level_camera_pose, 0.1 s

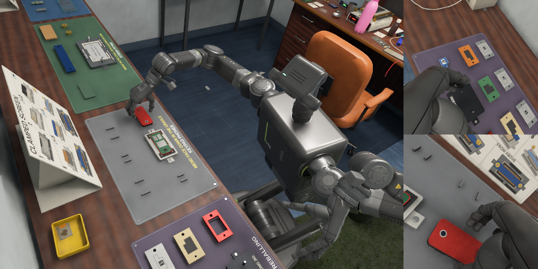R -149 849 894, 0 100 0, -85 0 -53, 60, tips 15 9 124, 23 84 125, 6 84 125, -10 40 66, -21 39 60. L 291 640 313, -77 63 13, -19 -42 88, 96, tips 15 12 123, 21 -106 124, 4 -106 125, -13 -107 122, -28 -104 102. Base. Camera 1746, 8 73 68, 99 -11 0
R463712473500600500415500447060t500500500i500500500m500500500r500500500l500500500 L573660328423563513481458588096t500500500i500500500m500500500r500500500l500500500 B500500500

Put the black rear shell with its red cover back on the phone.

R463715474500600500416500446060m500499500 L573660328423563513480458588096
